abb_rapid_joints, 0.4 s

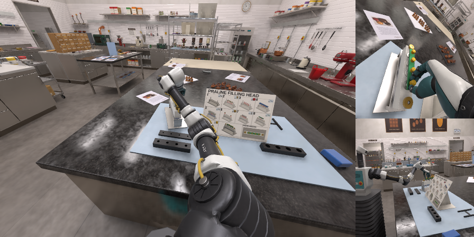R joints 43 58 74 20 -96 43, 436 -700 192, 1 0 -100, 37 -93 0, 12, tips 15 32 124, 24 58 125, 7 60 125, -10 43 56, -22 42 51. Torso joints 346. Base. Head -58 34. Camera 56 -81 564, 41 -70 -58, -85 -53 3
MoveAbsJ [43.2,57.8,74.2,19.6,-95.6,42.8], vmax, fine, tool0;
g_MoveTo 12.0;
Set_thumb [15.1,32.5,124.4];
Set_index [23.6,58.4,125.3];
Set_middle [7.0,60.5,125.1];
Set_ring [-10.5,43.2,55.7];
Set_little [-22.0,41.9,50.6];
Set_torso [346.2];
Set_base [0.0,0.0,0.0];
Set_head [-58.2,34.3];

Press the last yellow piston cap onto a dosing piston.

g_MoveTo 23.0;
Set_thumb [15.1,27.5,124.4];
Set_index [23.6,66.4,125.3];
Set_middle [6.4,65.5,125.0];
Set_ring [-10.4,40.4,62.8];
Set_little [-21.0,39.3,57.6];
